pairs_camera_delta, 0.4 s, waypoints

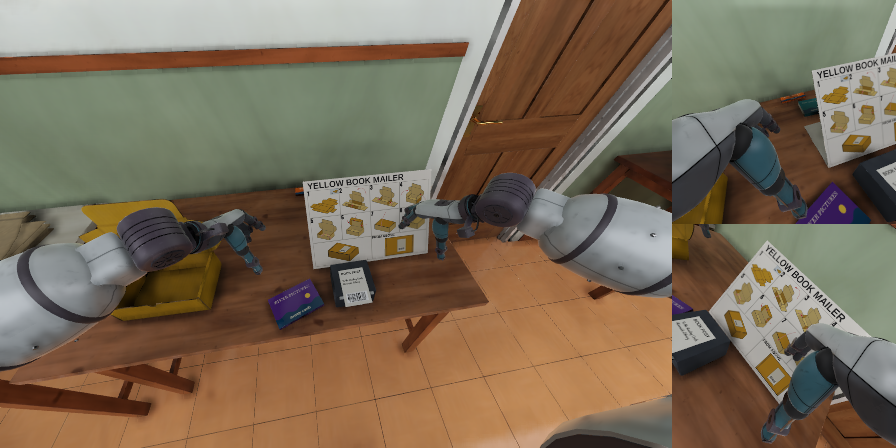R 255 42 667, 0 68 73, -55 -61 57, 119, tips 21 -14 152, 30 129 154, 6 130 155. L -210 59 610, 41 57 71, 15 73 -67, 85, tips 21 14 152, 21 -129 153, 9 -54 93. Base. Head -9 47. Camera 1460, 0 -68 -73

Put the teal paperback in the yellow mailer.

R: position x=-1 y=+0 z=+0 rotation rx=+0.0 ry=+0.1 rz=-0.1 thumb thumb_x=+0 thumb_y=+0 thumb_z=+0 index index_x=+0 index_y=+1 index_z=+0 middle middle_x=+0 middle_y=+0 middle_z=+0 | L: position x=-1 y=+0 z=+0 rotation rx=+0.0 ry=+0.1 rz=-0.1 grip=+1 thumb thumb_x=+0 thumb_y=+0 thumb_z=+0 index index_x=+0 index_y=+0 index_z=+0 middle middle_x=+0 middle_y=+0 middle_z=+0 | base forward=+2 left=-11 turn_left=+0.0
